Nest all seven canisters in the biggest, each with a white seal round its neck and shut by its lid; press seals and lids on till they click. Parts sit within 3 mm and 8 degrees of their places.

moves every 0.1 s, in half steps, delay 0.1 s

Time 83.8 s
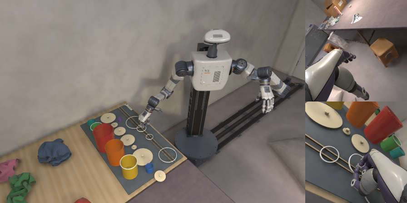C539 R478806549500600500422500438000t518538606i519552608m507545563r490542557l478541552e525787636 L676734523500600500494500600096t515512623i521394624m504394625r487393622l472396602e734738573

R422450477
R408454478
R397460483
R393464488500504500500
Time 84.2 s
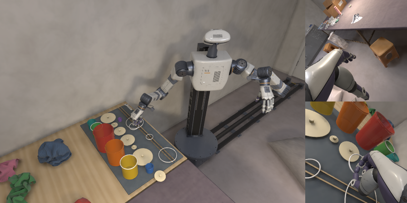C539 R460797545500600500422500438000t518538606i519552608m507545563r490542557l478541552e511784628 L676734523500600500494500600096t515512623i521394624m504394625r487393622l472396602e734738573

R393470491499510498500
R392472494499514498500
R390474498502516499500
R391474502502518499500
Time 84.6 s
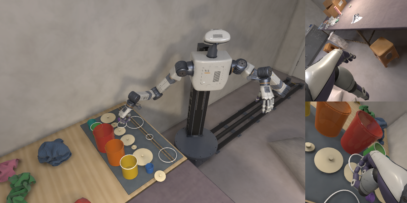C539 R438791544502600500417502445000t518538606i519552608m507545563r490542557l478541552e499777619 L676734523500600500494500600096t515512623i521394624m504394625r487393622l472396602e734738573

R390476508502522499500e447456467
R391478512500522497500
R390480515502520499500
R390480518500520500500
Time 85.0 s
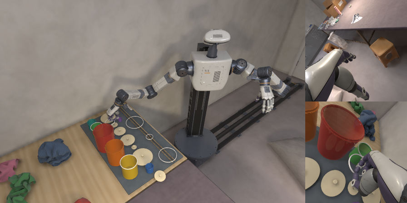C539 R416786546505600501410505457000t518538606i519552608m507545563r490542557l478541552e488768612 L676734523500600500494500600096t515512623i521394624m504394625r487393622l472396602e734738573

R393484522500518500500
R392484528500516500500
R393490532500510500500
R392496535501506502500
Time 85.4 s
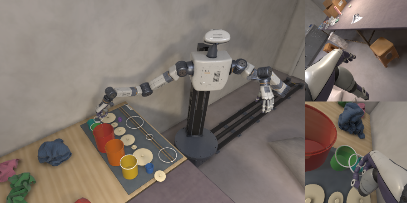C539 R394783551506600500406506467000t518538606i519552608m507545563r490542557l478541552e479755606 L676734523500600500494500600096t515512623i521394624m504394625r487393622l472396602e734738573

R414518532
R445550522
R474568511
R491560504
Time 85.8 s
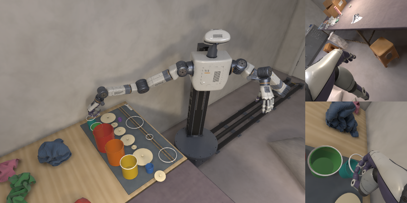C539 R382791556506600500405506468000t518538606i519552608m507545563r490542557l478541552e475747601 L676734523500600500494500600096t515512623i521394624m504394625r487393622l472396602e734738573

R498536501
R500518500
hold
hold
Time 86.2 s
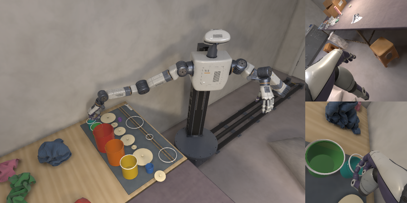C539 R381796557506600500405505468000t518538606i519552608m507545563r490542557l478541552e476748600 L676734523500600500494500600096t515512623i521394624m504394625r487393622l472396602e734738573

hold
R500506500503500500500
R498512501
R498512501
R501510502
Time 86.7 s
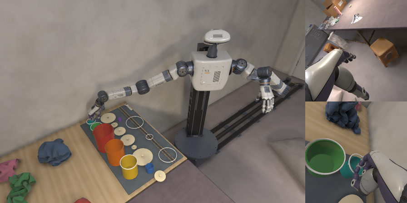C539 R381797557505600502405506468000t518538606i519552608m507545563r490542557l478541552e476748599 L676734523500600500494500600096t515512623i521394624m504394625r487393622l472396602e734738573

R503508500
R503506500
hold
hold
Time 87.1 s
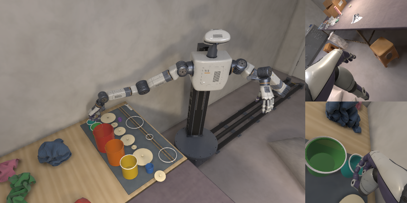C539 R381798557505600502405505468000t518538606i519552608m507545563r490542557l478541552e476748600 L676734523500600500494500600096t515512623i521394624m504394625r487393622l472396602e734738573

hold
Rt500502499i500497499
Rt500499500i500499500
Rt500498500i500502500
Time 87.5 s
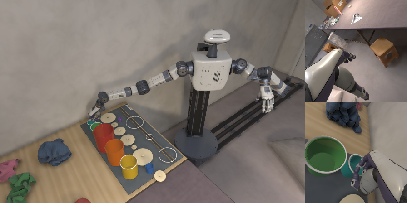C539 R381799557505600502405505468000t517538606i519551608m507545563r490542557l478541552e476749600 L676734523500600500494500600096t515512623i521394624m504394625r487393622l472396602e734738573

Rt500496500i499505500
Rt500493501i499511500m500500502r500500502l500500502
Rt500496500m500499507r501497503l500500503
Rm500498508r500499506l501498505
